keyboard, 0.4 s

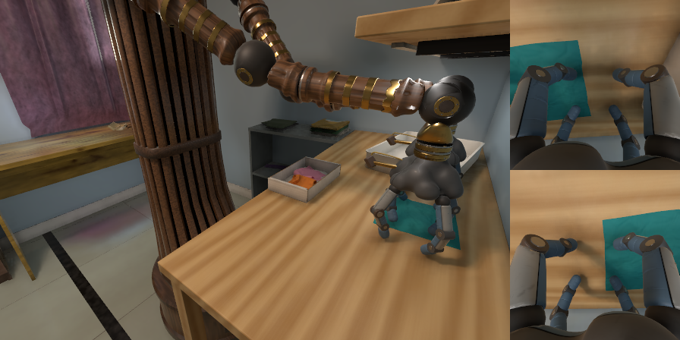R 343 354 441, -2 100 -1, 100 2 6, 96, tips 0 -57 179, 58 0 179, 0 59 179, -56 0 179. L 482 354 606, 2 100 2, -5 -2 100, 95, tips 0 57 179, 58 0 179, 0 -58 179, -56 0 179. Base. Camera 1178, -1 40 92, 100 4 0

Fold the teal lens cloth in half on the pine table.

R> d1 r2 s7 q2 x2 index -2 1 0 middle 0 -2 0 L> a2 r1 w6 q2 x2 index -1 0 0 middle 0 2 0
